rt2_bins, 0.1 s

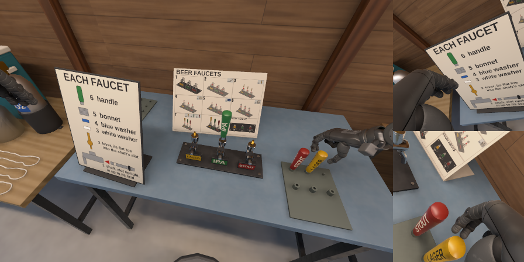R 355 -517 131, 0 1 -100, 97 25 0, 43, tips 15 18 125, 24 76 126, 6 76 125, -10 41 66, -21 39 60. L 340 269 424, 0 0 -100, -100 0 0, 96, tips 15 12 123, 21 -106 124, 4 -106 125, -13 -107 122, -28 -104 102. Base. Head -9 45. Camera 70 -14 619, 69 -11 -71, -16 -99 0

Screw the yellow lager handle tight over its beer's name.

0 128 128 128 128 128 128 180 128 132 128 128 123 128 128 123 128 128 128 128 128 128 128 128 128 128 128 128 128 0 128 128 128 128 128 128 128 128 128 128 128 128 128 128 128 128 128 128 128 128
